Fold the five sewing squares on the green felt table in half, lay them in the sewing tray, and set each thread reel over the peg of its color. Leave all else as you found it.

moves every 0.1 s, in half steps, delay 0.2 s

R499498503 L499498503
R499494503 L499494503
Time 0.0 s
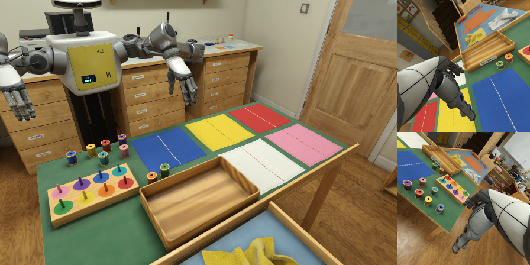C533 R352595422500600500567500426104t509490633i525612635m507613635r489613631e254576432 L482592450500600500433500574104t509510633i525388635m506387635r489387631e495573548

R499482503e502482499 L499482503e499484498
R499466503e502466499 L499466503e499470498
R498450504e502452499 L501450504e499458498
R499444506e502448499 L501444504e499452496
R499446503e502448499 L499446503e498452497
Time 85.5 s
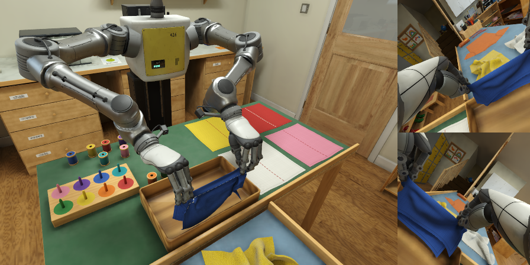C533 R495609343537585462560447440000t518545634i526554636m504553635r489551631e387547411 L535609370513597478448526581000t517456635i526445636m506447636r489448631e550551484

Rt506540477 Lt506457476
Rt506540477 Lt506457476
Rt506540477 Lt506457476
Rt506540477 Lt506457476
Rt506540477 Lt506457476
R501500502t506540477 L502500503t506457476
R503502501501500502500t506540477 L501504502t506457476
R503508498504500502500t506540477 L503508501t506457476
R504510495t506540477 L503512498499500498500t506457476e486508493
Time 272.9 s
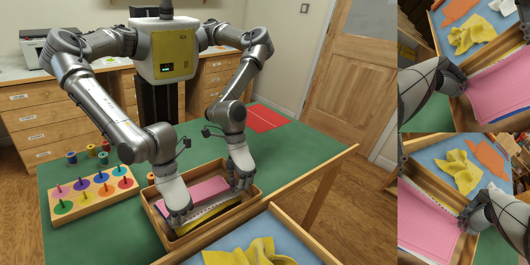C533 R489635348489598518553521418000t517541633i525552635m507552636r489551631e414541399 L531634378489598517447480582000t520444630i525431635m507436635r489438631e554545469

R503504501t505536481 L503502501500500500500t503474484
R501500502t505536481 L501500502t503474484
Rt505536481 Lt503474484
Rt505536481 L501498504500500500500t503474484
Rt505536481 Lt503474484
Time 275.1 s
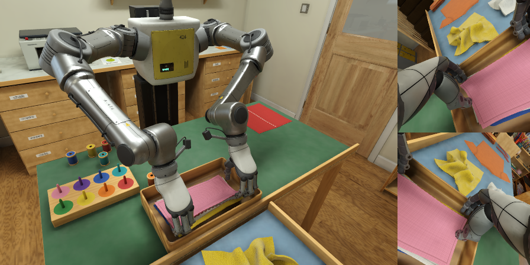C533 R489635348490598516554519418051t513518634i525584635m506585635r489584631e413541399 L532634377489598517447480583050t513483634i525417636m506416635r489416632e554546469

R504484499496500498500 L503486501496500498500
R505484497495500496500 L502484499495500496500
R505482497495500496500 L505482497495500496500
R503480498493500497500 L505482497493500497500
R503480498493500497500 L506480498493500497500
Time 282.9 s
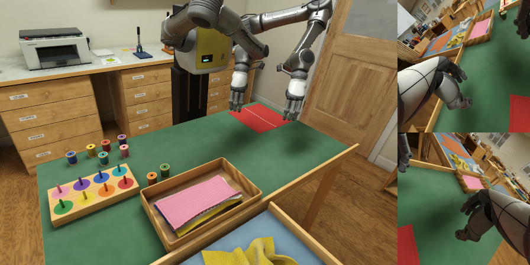C533 R549614482500600499467499406050t513518634i525584635m506584635r489584631e508516459 L599614465500600500533500594050t513483634i525417636m506416635r489416632e643518556

R521516575503524501500e570532533 L506514537502522499500
R524516573502522499500 L506514537502522499500
R524516573502522499500 L504516538500522500500
R524516573502522499500 L502516539500522500500
R526514574502522499500 L502516539503524501500
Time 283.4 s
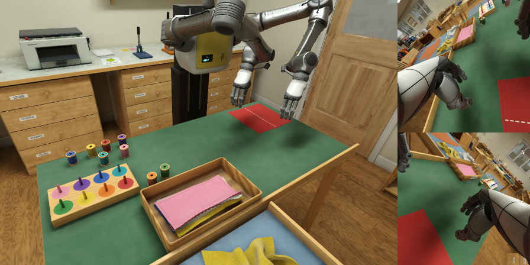C533 R555618500500600499450499414050t513518634i525584635m506584635r489584631e524521467 L601617473500600499550500587050t513483634i525417636m506416635r489416632e644515559

R527514573502522499500 L501514540503524501500
R526516572500522500500 L499512539500522500500
R528516570500522500500 L499514542500522500500
R529516572502522499500 L500516543502524499500
R529516569502522499500 L499518542502524499500
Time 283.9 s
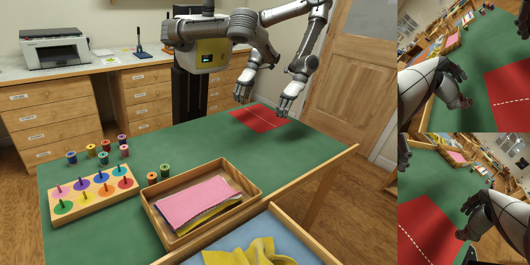C533 R562622519499600499433499426050t513518634i525584635m506584635r489584631e539530478 L602621484500600499567501574050t513483634i525417636m506416635r489416632e642510560

R528518568502522499500 L496518541502522499500
R529528565502522499500 L495528539502522499500e503514493
R524538558501520497500e527556537 L497538536500520500500e513532494
R518548541501514497500e516572521 L498550526501514502500e516542492
R510550522502508499500e504576507 L497550514501508502500e516548487
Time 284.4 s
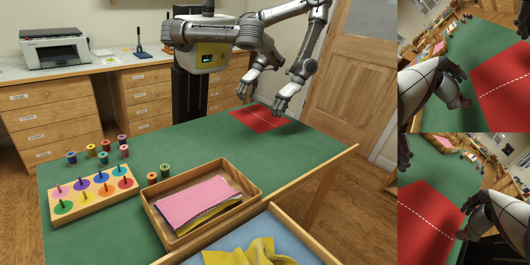C533 R571628537499600499419499441050t513518634i525584635m506584635r489584631e550540491 L602628494501600499581500559050t513483634i525417636m506416635r489416632e641509559

R501542509e499564498 L494542506e512544489
R498530504e496544498 L497530502e510532493
R498516504e497524499 L497514502e504518495
R498504501499500498500 Le502510496
L498498501
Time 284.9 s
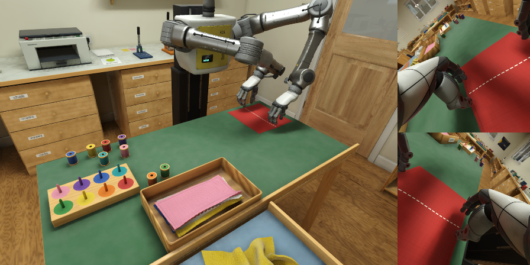C533 R573639541499600500416499446050t513518634i525584635m506584635r489584631e552557495 L602639497500600500584500554050t513483634i525417636m506416635r489416632e645520558

R497498499
hold
hold
R497498499 L496498501
R496500498 L494498499
hold
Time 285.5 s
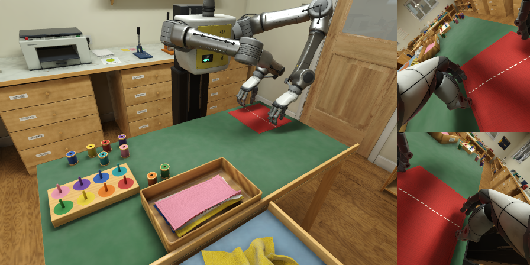C533 R573639541500600500416500446050t513518634i525584635m506584635r489584631e552557494 L602639497500600500584501554050t513483634i525417636m506416635r489416632e646520558

hold
hold
R498500501 L498502501
R498504501 L498504501
R498508501 L498508501
R498510501 L497510499
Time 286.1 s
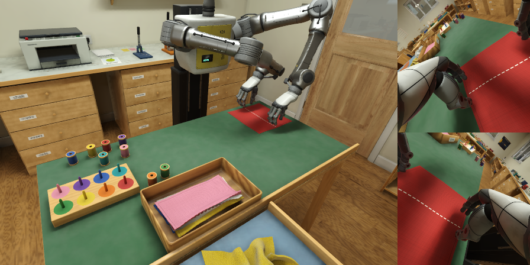C533 R573639541500600500416500446050t513518634i525584635m506584635r489584631e552557494 L602639497500600500584501554050t513483634i525417636m506416635r489416632e646520558

R498512501 L497512499502502499500
R498512501 L497514502
R498512501502502499500 L497514502
R499510503 L498512501
R498508501 L498508501
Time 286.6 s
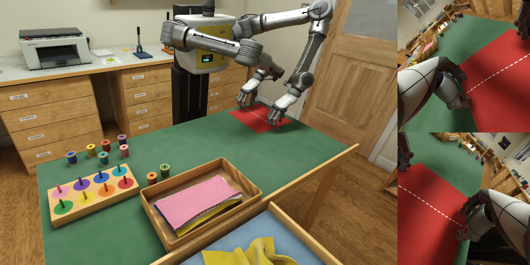C533 R573643541500600500416500446050t513518634i525584635m506584635r489584631e552560495 L601643497500600501584500554050t513483634i525417636m506416635r489416632e646524556

R498506501 L498504501499500498500
hold
hold
hold
L497500499
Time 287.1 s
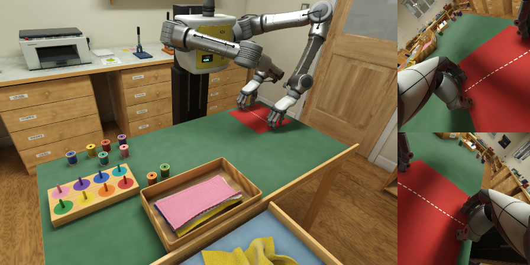C533 R574645541500600500416500446050t513518634i525584635m506584635r489584631e552561495 L602645497500600500584499554050t513483634i525417636m506416635r489416632e647525556

R498500501 L497502499
L496504501
L497504502
R497500499 L498504501
R497502499 L498506501i500499500m500500501
hold
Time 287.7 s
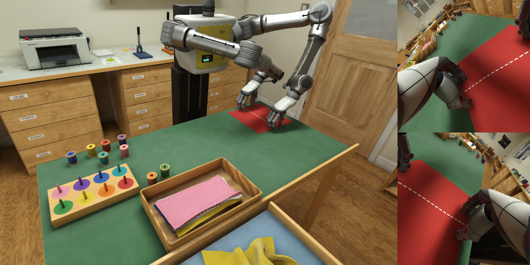C533 R574645541500600500416500446050t513518634i525584635m506584635r489584631e552561495 L601645497500600500584500554050t513483634i525417635m506416635r489416632e647526556

R498500501 Lt500499500
R498500501 Li500498500
hold
R497502499m500499500
hold
Li500498501
Lt500498501m500499501
Li500497501
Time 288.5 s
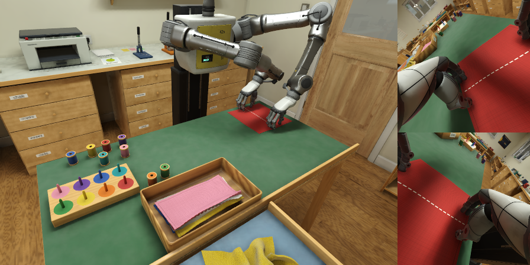C533 R573645541500600500416500446050t513517634i525583635m506584635r489584631e552561495 L601645497500600500584500554049t513483634i525417635m506417635r489416632e647527557

hold
Rt500501500 Li501497500
R498502501t501504500i500497500m500497500r500496500 Lt501495499i500504500m500503500r500504500
Rt501505500i500495500m500495500r500495500 L498504501t501493499i500506500m500505500r500505500
Rt501505500r500495500 Lr500505500
Rt501505500i500495500m500496500r500495500 Lt501496500i500506500m500505500r500506500
Rt501505500i500495500m500496500r500495500 Lt500497501i500507500m500505500r500506500
Rt501505500i500495500m500496500r500495500 Lt500497500i500504499m500505500r500506500
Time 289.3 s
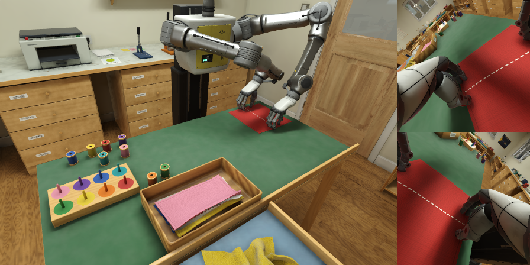C533 R573645541500600500416500446045t513519634i525580635m506581635r489580631e552561495 L601645496500600500584500553041t514476634i525419636m506420635r489420632e647526556

Rt501506500i500495500m500496500r500495500 L502506503t501496500i500502499m500505500r500506500
Rt501506500i500494500m500496501r500495500 Lt501494500m500505500r500506500
Rt501507500i500494500m500496501r500495500 L499504503t501495500m500505500r500506500
Rt501507500i500494500m500495500r500495500 Lt501495500m500505500r500506500
Rt501508500i500494500m500494500r500495500 Lt501494500m500505500r500506500
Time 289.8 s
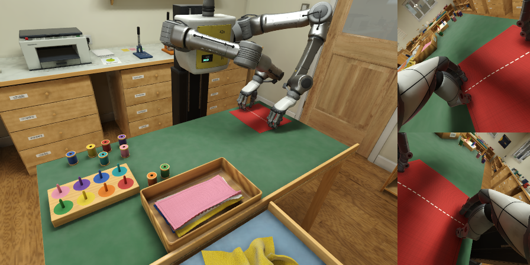C533 R574645541500600500416500446036t514523635i525575636m506575635r489572631e552561495 L601645497500600500584500554033t515473635i525422635m506425635r489430632e647526556

Rt501508500i500493500m500494500r500495500 Lt501493500m500505500r500506500
R497502499t501509499i500493499m500494499r500495500 Lt501497499m500506500r500506500
Rt501504499i499492500m500494500r500495500 Lm500506500r500506500
Ri499493500m500495500r500494500 Lm500506500r500506500
Ri500494500m500495500r500494500 Lm500506500r500506500
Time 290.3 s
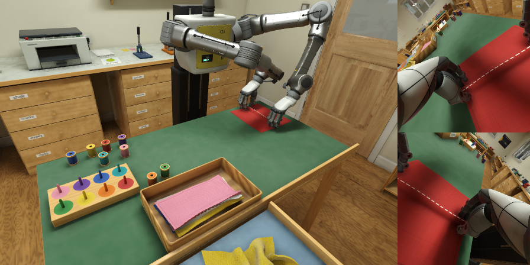C533 R574645542500600501416501446021t515529635i525565636m507567636r489564632e552561495 L602645497501600500584499554027t515471635i525422635m506433636r489439632e647526556

R498504501i500492499m500494500r500494500 L499502503t500498500m500501500r500498500
Ri500492499m500495500r500494500 Lt501483496i499508499m500503498r500490499
Ri500497499m500495500r500495500 L501504502t503469488i498517496m500507496
Rm500494500 Lt505461482i498523493m499512495r500495500
L498504501t503473486i499518494m499510496
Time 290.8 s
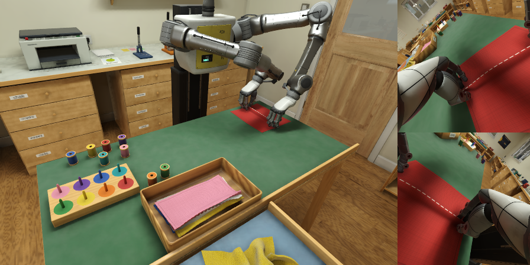C533 R573645541500600500416500446010t515532634i525557636m507559636r489555632e552561495 L601645497500600500585500553018t516465634i525424635m506438635r489441631e647526556

Rm500495500 Lt502476487i499514495m499511496r500502500
Rt502517496i498492497m500497498 Lt502477487i499515494m500512495r500503500
Rt504532488i496484492m499493495 Lt502476487
Rt506542480i494479488m499490493 Lt502476487i498516494m500513495r500502500
R497504499t505541480 L500504500t502476487
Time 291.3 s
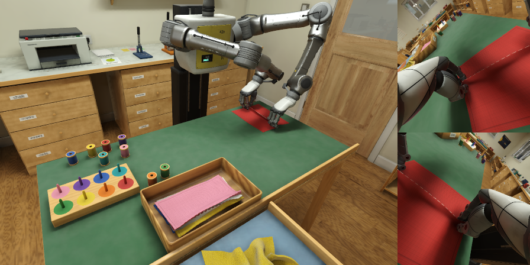C533 R573645541500600500416500446001t516534634i524550634m507552635r489551632e552561495 L601646497500600500584500553000t519450629i524434633m505441634r489438631e647527556

Rt505540480 Lt502476486r500501500
Rt505540480m497488494 Lt502475486i499517494m500513495r500501500
Rt505540480 Lt502475486
Rt505540480 Lt502475486m500513495r500501500
Rt505539480 Lt503474486i497517493m500514495r500501500
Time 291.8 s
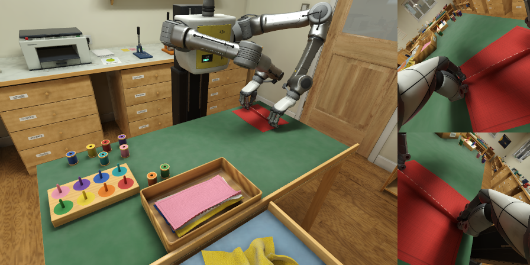C533 R573646541500600500416500446000t516537634i525551635m507553635r489551632e552561495 L601646497500600500585500553000t519449629i524435634m506441634r489440631e647527556

Rt505538480 Lt503474486
Rt505538480 L499504503t503474485r500501500
Rt505538480 L499504503t503474485i498518493m498515494r500501500
Rt505538480 Lt503473485
Rt505538480 Lt503473485
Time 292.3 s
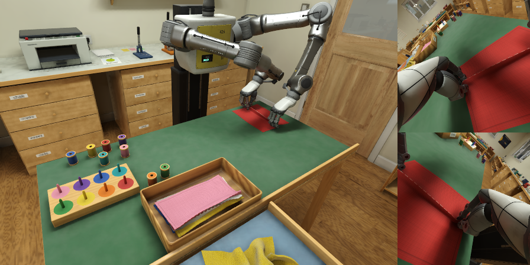C533 R574646541500600500416500446000t517539633i525552635m503548633r489550631e552561495 L601645497500600500585500553000t519449630i524435634m507441635r489441631e647527557

Rt505538480 Lt503473485r500501500
Rt505538480 L502504499t503473485
Rt505538480 Lt503473485
Rt505538480 Lt503473484i497519492
R497504499t505538480 Lt503473484m502514494
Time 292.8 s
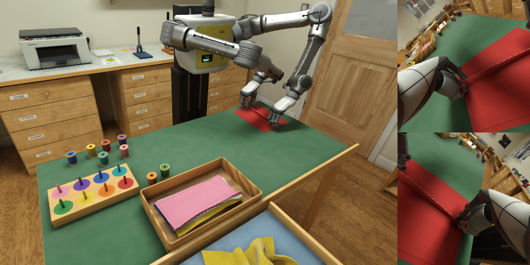C533 R574646541500600500416500446000t517539633i525552635m503548633r489550631e552561495 L601645497500600500585500553000t519449630i525435634m503443635r489443631e647527556

Rt505538480 Lt503473484
Rt505538480 Lt503473484
Rt505538480 Lt503473484
Rt505538480 L500504500t503473484
Rt505538480 Lt503473484
Rt505538480 Lt503473484
Rt505538480 Lt503473484
Rt505538480 Lt503473484
Rt505538480 Lt503473484
Rt505538480 Lt503473484
R497500499t505538480 L500500500t503473484
R497496499t505538480 L500496500t503473484
R497490499t505538480 L500490500t503473484r500501500
R497482502t505538480 L500482500t503473484
R497476502t505538480 L498474501t503473484
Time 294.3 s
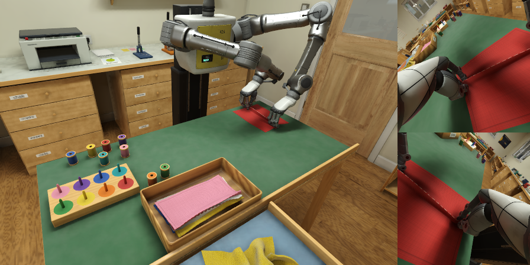C533 R574645541500600500416500446000t517539633i525552635m503548633r489550631e552561495 L601645497500600500585500553000t519449630i525435634m504443636r489443631e647526556

R496470501t505538480 L498470501t503473485i497520492
R497468499t505538480 L498468501t503473485
R497468499t505538480 L497468499t503473484m502514492
R498468501t505538480 L497468499t503474484m501515492r500501500
R497468502t505538480 L498468501t503474484i495521491
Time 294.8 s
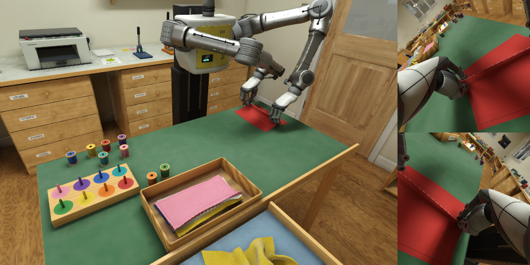C533 R573639541500600500416500446000t517539633i525552635m503548633r489550631e552557494 L602639497500600500584500554000t519447630i527434635m504444636r489444631e645520557

R497468502t505538480 L497466499t502475485
R496470501t505538480e502460503 L497468499t502475485e494480506
R497468499t505538480e504452507 L500468500t502475485i495522491e501490512
R498468501t505538480 L500468500501498502500t502475485m496519490e502490513
R498468501500498500500t505538480e498472501 L500468500t502475485e498486511
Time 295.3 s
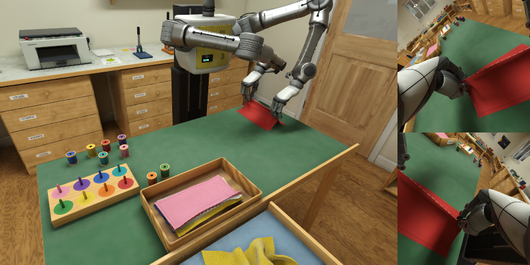C533 R573631541500600500416500446000t517540633i526553635m503548633r489550631e552550493 L602631497501600500584499554000t520445629i526434635m510441638r489445631e643512559

R496468501t505537480e499468503 L499468498t502475486e497486509
R496468501t505537480e498472501 L497468499t502475485e498486511
R496468501t505537480e498470501 L498468501t502475485m502513492e498486511
R496468501t505538480e498468504 L500468500t502476485e498486511
R497468502t505538480e497472502 L499466498t502476485e498486511
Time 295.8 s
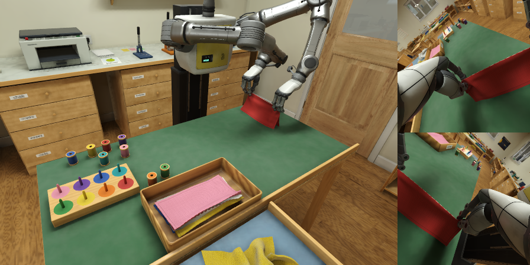C533 R573622541500600500416500446000t517540633i526553635m503548633r489550631e552539494 L602622497500600500584500554000t520444629i524432635m503446636r489446631e643507564

R498468501t505537480 L499468498t502476485e498486511
R497468499t505537480 L499468498t502476485e498486511
R496468501t505537480 L499466498t502476485e498486511
R497468502t505538480e497476502 L500468500t502476485e498488511
R497468502t505538480e497470507 L500468500t502476485e497488509
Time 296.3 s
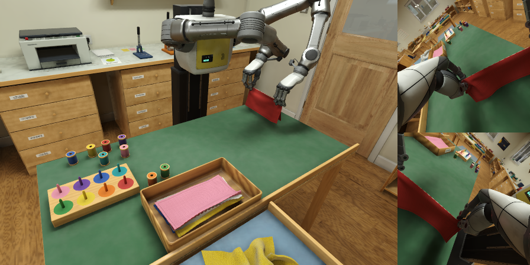C533 R573614541500600500416500446000t517540633i526553635m503548633r489550631e550532494 L602614497500600500584500554000t520444629i524432635m505446636r489445631e642503568

R497468502t505537480e496472505 L500468500t502476485e497488509
R496470501t505537480 L499468498t502476485e497488509
R496474501t505537480 L497470499t502476485e497490509
R497478499t505538480 L497476499t502476485e497492507
R498484501498500501500t505538480 L499482498t502476485e499496503
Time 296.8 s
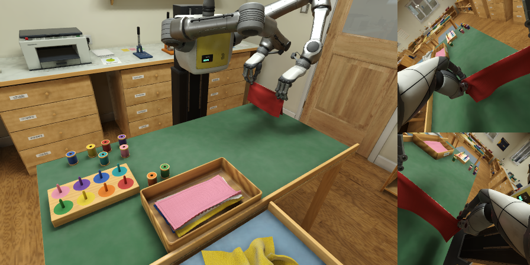C533 R573606541500600500416500446000t517540633i526553635m503548633r489550631e549526494 L602607497500600500584500554000t520444629i524432635m505446636r489445631e641499571

R497490502t505537480 L499488498t502476485
R497496502t505537480 Lt502476485
Rt505537480 Lt502476485
Rt505538480 Lt502476485
Rt505538480 Lt502476485
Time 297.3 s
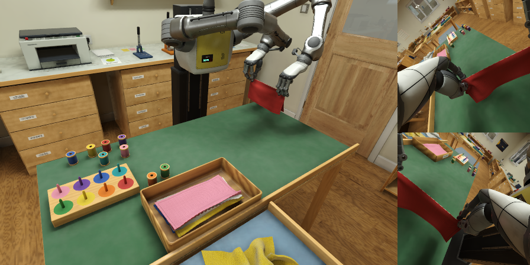C533 R573603541500600499416500446000t517540633i526553635m503548633r489550631e549524495 L602603497500600501584500554000t520444629i524432635m505446636r489445631e640497572

Rt505537480 Lt502476485
Rt505537480 Lt502476485
Rt505537480 Lt502476485
Rt505538480 Lt502476485
Rt505538480 Lt502476485 B500497500
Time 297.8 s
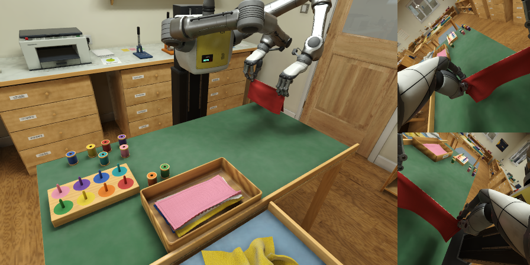C533 R573603541500600499416500446000t517540633i526553635m503548633r489550631e549524495 L602603497500600501584500554000t520444629i524432635m505446636r489445631e640497572

Rt505537480 Lt502476485 B501489500
Rt505537480 Lt502476485 B501477500
Rt505537480 Lt502476485 B502464500
Rt505537480 Lt502476485 B502453500
Rt505537480 Lt502476485 B503445501
Rt505537480 Lt502476485 B503438501
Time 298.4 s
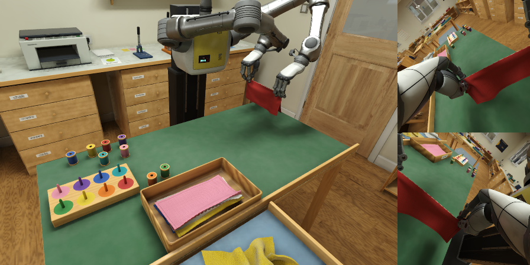C533 R566603536499600499416499446000t517540633i526553635m503548633r489550631e541524489 L596603492499600500584500554000t520444629i524432635m505446636r489445631e633497567

Rt505537480 Lt502476485 B504434500
Rt505537480 Lt502476485 B503433500
Rt505537480 Lt502476485 B503435500
Rt505537480 Lt502476485 B503438500
Rt505537480 Lt502476485 B503444500
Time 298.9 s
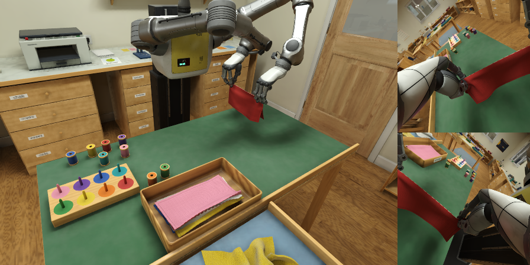C533 R540603517500600500416500446000t517540633i526553635m503548633r489550631e516524471 L569603473500600501584500554000t520444629i524432635m505446636r489445631e607497549

Rt505537480 Lt502476485 B502453500
Rt505537480 Lt502476485 B502464500
Rt505537480 Lt502476485 B502476500
Rt505537480 Lt502476485 B501488500
Rt505538480 Lt502476485
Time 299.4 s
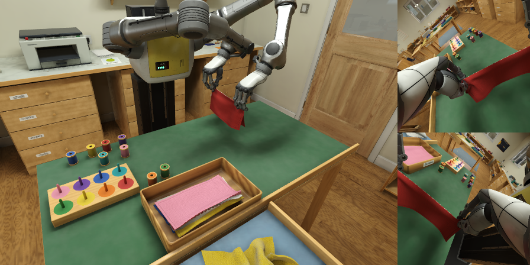C533 R517603501500600500416500446000t517540633i526553635m503548633r489550631e494524456 L547603458500600501584500554000t520444629i524432635m505446636r489445631e585497533

Rt505538480 Lt502476485
Rt505537480 Lt502476485
Rt505537480 Lt502476485
Rt505537480 Lt502476485
Rt505537480 Lt502476485
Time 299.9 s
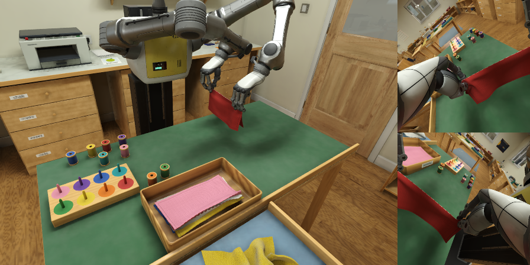C533 R516603500500600499416499446000t517540633i526553635m503548633r489550631e491524454 L545603456500600501584500554000t520444629i524432635m505446636r489445631e583497532

Rt505537480 Lt502476485
Rt505538480 Lt502476485
Rt505538480 Lt502476485
Rt505537480 Lt502476485
Rt505537480 L496498501t502476485
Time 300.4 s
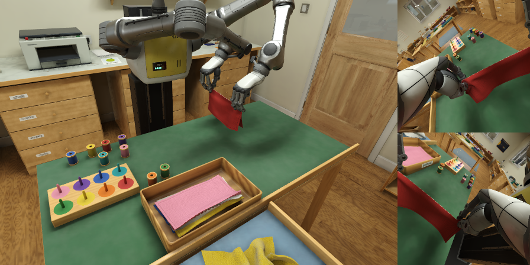C533 R515603500500600499416499446000t517540633i526553635m503548633r489550631e491524454 L545603456500600501584500554000t520444629i524432635m505446636r489445631e583497532

R496498498t505537480 L497496499t502476485
R493496490500496500500t505537480e493484497 L499494496500496500500t502476485
R489492481500492500500t505538480e487470494 L502492489500492500500t502476485e504508499
R486488471500488500500t505538480e480458492 L502490484499488498500t502476485e506508501
R481486464502484499500t505537480e474450491 L503486479499484498500t502476485e504506499
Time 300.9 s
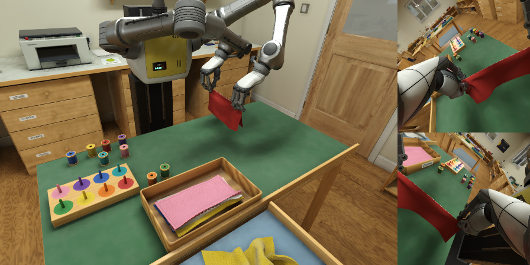C533 R515603499500600500417500445000t517540633i526553635m503548633r489550631e491523453 L545602456500600501583500555000t520444629i524432635m505446636r489445631e583497532

R478484457500482500500t505537480e470450484 L503482476500482500500t502476485i498524490e501502497
R475482452500482500500t505537480e468466473 L505482475500480500500t502476485
R476484449500482500500t505537480 L503484476499480498500t502476485
R476488449500480500500t505537480 L501488476499482498500t502476485
R474490450498480501500t505537480 L497490478500482500500t502476485
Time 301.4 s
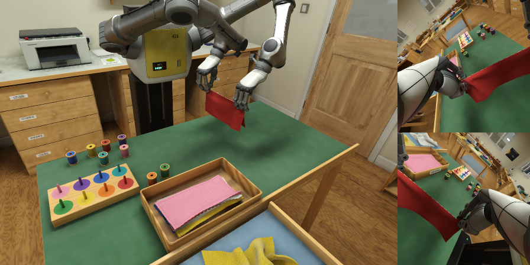C533 R511599489500600500425500434000t517540633i526553635m503548633r489550631e484511450 L546599450500600501575500566000t520444629i526433635m506445636r489445631e582497532

R472492451498482501500t505537480 L497492478500480500500t502476485
R472494451500482500500t505537480 L496494479497482499500t502476485
R472496451500482500500t505537480 L493496478497482499500t502476485
R471498450498482501500t505537480 L491496479500482500500t502476485
R471498450498482501500t505537480 L491496479500482500500t502476485
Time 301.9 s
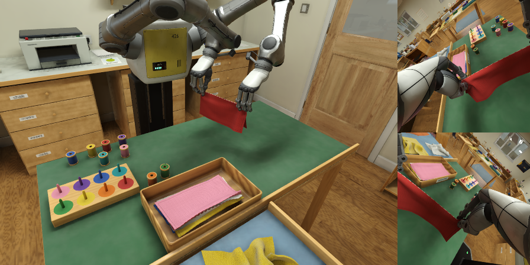C533 R505597475500600501438501422000t517540633i526553635m503548633r489550631e474507440 L547597444500600500562500578000t520444629i527433635m506445636r489445631e580495529

R473496448499482498500t505537480 L491496479499482498500t502476485
R474496450499482498500t505537480 L491496479499482498500t502476485
R474496450498482501500t505537480 L488496479500480500500t502476485
R476496449498482501500t505537480e451490473 L488496479500480500500t502476485
R476496449498482501500t505537480e448490472 L489496481499482498500t502476485
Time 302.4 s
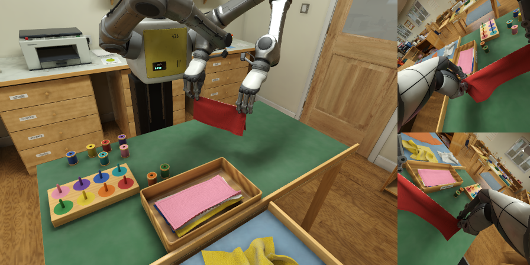C533 R498597462501600501452501413000t517540633i526553635m503548633r489550631e462505430 L545597438500600500549500587000t520444629i527433635m506445636r489445631e577493526

R476496449500482500500t505537480e445494472 L488496482499482498500t502476486
R476498449499482498500t505537480 L488494482499482498500t502476486
R477498448499482498500t505537480 L487496480500482500500t502476485
R477496448498482501500t505537480 L487496480500482500500t502476485
R477496448498482501500t505537480 L487496480499482498500t502476485
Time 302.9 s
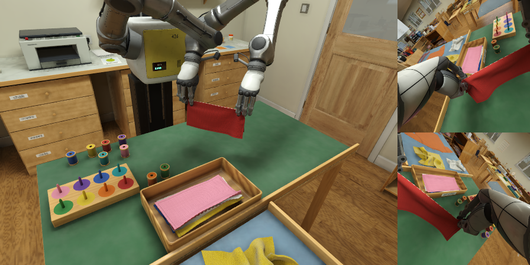C533 R492596448500600500467501406000t517540633i526553635m503548633r489550631e448503423 L542596433500600501533499594000t520444629i527433635m506444636r489445631e572490521

R477498448499482498500t505537480 L485496481499482498500t502476485
R480498448499482498500t505537480 L483498482499480498500t502476485
R480496448500482500500t505537480e433514475 L485498481498480501500t502476485
R480496448500482500500t505537480 L483498482498482501500t502476485
R482498447499480498500t505537480 L483498482500482500500t502476485
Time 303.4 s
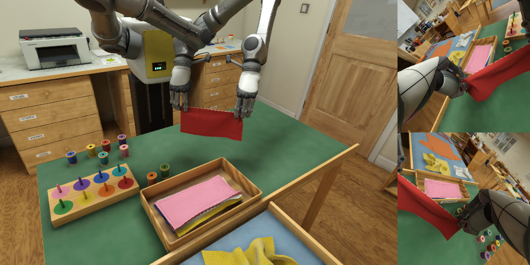C533 R487596434500600500483500401000t517540633i526553635m503548633r489550631e432502417 L539596427500600501517499599000t520444629i527433635m506444636r489445631e566488515

R482498447497480499500t505537480 L481496482499482498500t502476485
R480498448497482499500t505537480 L481496482499480498500t502476485
R482498447500482500500t505537480 L481498482499480498500t502476485
R483498446500482500500t505537480 L481498482500482500500t502476485e472500473
R483498446499480498500t505537480 L479498483500482500500t502476485e481506474
